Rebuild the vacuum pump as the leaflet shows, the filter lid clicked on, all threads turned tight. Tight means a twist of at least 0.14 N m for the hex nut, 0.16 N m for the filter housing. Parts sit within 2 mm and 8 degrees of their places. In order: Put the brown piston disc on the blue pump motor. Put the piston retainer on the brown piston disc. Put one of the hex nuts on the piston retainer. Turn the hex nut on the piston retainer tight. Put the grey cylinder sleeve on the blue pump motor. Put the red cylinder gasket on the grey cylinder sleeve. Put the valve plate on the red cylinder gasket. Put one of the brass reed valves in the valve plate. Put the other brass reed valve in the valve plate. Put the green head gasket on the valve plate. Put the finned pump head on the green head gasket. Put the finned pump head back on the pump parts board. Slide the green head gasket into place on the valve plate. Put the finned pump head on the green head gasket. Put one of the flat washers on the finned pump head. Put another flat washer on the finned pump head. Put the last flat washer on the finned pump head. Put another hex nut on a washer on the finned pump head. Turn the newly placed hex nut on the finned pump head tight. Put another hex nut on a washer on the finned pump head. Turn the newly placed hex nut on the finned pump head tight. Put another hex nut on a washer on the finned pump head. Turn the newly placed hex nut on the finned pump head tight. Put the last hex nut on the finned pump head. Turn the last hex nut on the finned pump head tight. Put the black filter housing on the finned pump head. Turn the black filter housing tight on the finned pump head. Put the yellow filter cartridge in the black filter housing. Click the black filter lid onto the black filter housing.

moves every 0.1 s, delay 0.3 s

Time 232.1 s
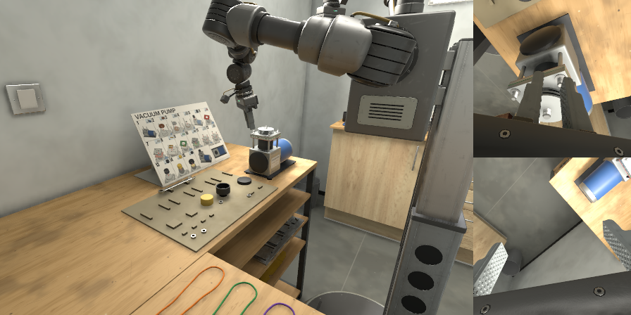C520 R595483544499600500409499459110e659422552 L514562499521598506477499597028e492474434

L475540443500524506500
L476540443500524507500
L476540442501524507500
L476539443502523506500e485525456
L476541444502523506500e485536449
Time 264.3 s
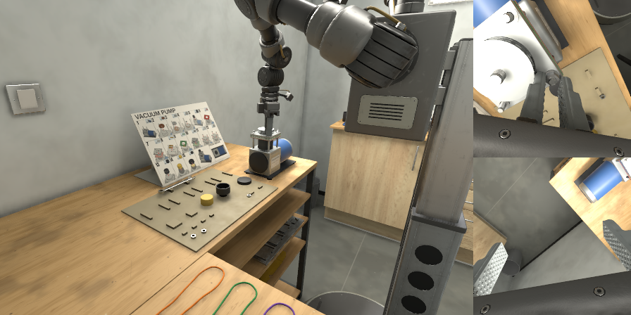C520 R595483544499600500409499459110e659422552 L532568497500600500516500401015e514458453

L502497496500434500500e490508495
L503500497500434500500e491510497
L504500498500433500500
L504500499500433500500
L504500500500433500500e494511500
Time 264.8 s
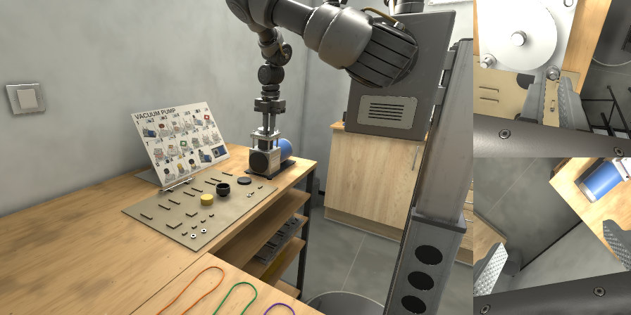C520 R595483544499600500409499459110e659422552 L532567496500600500590500457015e509461450

L504500501500433500500e496510501
L504500502500434500500
L504500503500433500500
L503500504500433500500
L501500504500433500500e497511502
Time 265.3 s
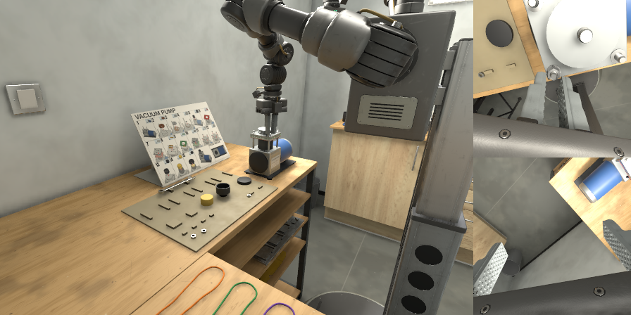C520 R595483544499600500409499459110e659422552 L534567496500600500578500563015e506467450

L500501504500438500500
L499504502500459500500
L499506500500482500500
L498505499
hold
